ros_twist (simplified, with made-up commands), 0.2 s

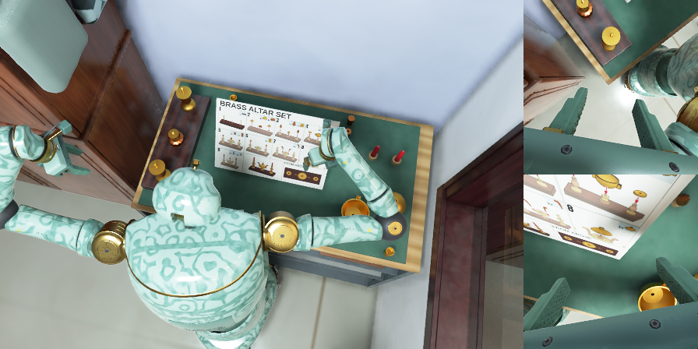R 372 -401 211, 10 3 -99, 24 -97 -1, 110. L 342 311 410, 13 -29 -95, -92 -39 0, 58. Base. Camera -115 -197 1444, 35 0 -94, -6 -100 -2

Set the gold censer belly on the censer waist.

right_twist: {linear: {x: -0.109, y: -0.189, z: -0.090}, angular: {x: 0.04, y: -0.13, z: 0.09}}
right_gripper: {position: 0.110}
left_twist: {linear: {x: 0.000, y: 0.000, z: 0.000}, angular: {x: 0.00, y: 0.00, z: 0.00}}
left_gripper: {position: 0.058}
cmd_vel: {linear: {x: 0.000, y: 0.000}, angular: {z: 0.00}}
